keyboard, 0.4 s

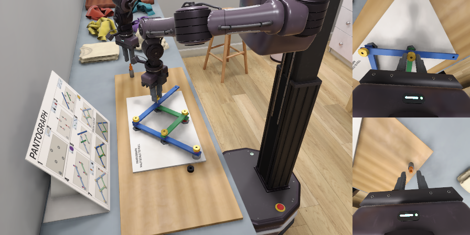R -243 657 1244, 0 100 0, -77 0 63, 29. L -100 674 960, 0 100 0, 57 0 82, 23. Base. Camera 1541, -2 63 77, 100 3 0

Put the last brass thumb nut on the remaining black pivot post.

L> d2 f6 s3 x22
